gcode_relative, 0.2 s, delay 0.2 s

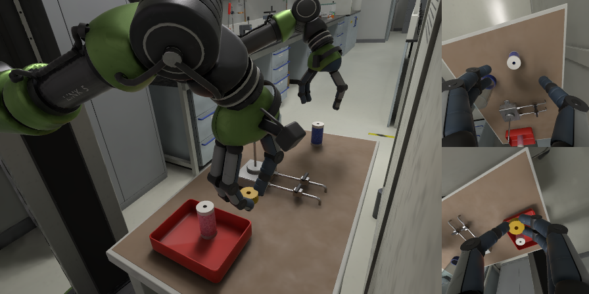R 609 84 177, 0 0 -100, -18 -98 0, 15, tips 0 -17 144, 12 14 146, -12 17 146. L 490 568 144, 0 -1 -100, 99 -17 0, 80, tips 0 49 146, 12 -47 147, -12 -48 147. Camera 797 -148 410, -63 62 -47, 73 68 -9

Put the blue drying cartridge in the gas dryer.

T1 G91 G1 X0.0 Y-0.3 Z0.0 A0.0 B0.0 C0.0 S0.7
T2 G91 G1 X-0.1 Y-0.6 Z-1.0 A0.0 B0.0 C0.0 S79.8
